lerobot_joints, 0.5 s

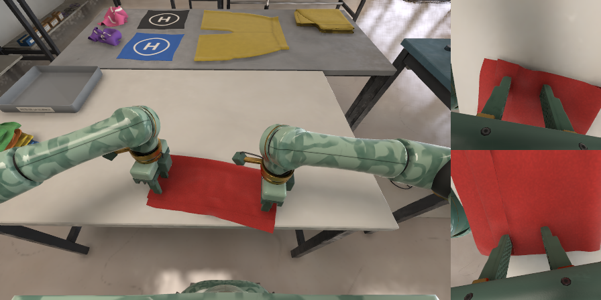R joints 68 34 -84 118 104 -111 37, 359 -108 16, -10 1 -100, 98 -15 -10, 42. L joints 61 41 -70 112 108 -120 7, 408 182 17, -11 1 -99, 98 -15 -11, 42. Torso joints 290. Base. Head 0 54. Camera 158 0 515, 59 0 -81, 0 -100 0
{"right_j1.pos": 68.3, "right_j2.pos": 34.3, "right_j3.pos": -84.0, "right_j4.pos": 118.3, "right_j5.pos": 103.8, "right_j6.pos": -111.4, "right_j7.pos": 37.4, "right_grip.pos": 38, "left_j1.pos": 60.7, "left_j2.pos": 41.4, "left_j3.pos": -69.6, "left_j4.pos": 111.6, "left_j5.pos": 107.6, "left_j6.pos": -119.6, "left_j7.pos": 6.6, "left_grip.pos": 38, "t1.pos": 289.9, "forward.pos": 0.0, "left.pos": 0.0, "turn_left.pos": 0.0, "pan.pos": -0.1, "tilt.pos": 54.0}

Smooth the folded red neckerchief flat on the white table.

{"right_j1.pos": 67.7, "right_j2.pos": 34.9, "right_j3.pos": -84.5, "right_j4.pos": 120.2, "right_j5.pos": 103.8, "right_j6.pos": -111.4, "right_j7.pos": 36.6, "right_grip.pos": 38, "left_j1.pos": 60.2, "left_j2.pos": 43.6, "left_j3.pos": -71.2, "left_j4.pos": 116.3, "left_j5.pos": 108.0, "left_j6.pos": -119.1, "left_j7.pos": 11.9, "left_grip.pos": 38, "t1.pos": 289.8, "forward.pos": -0.1, "left.pos": 0.0, "turn_left.pos": 0.0, "pan.pos": -0.1, "tilt.pos": 54.0}
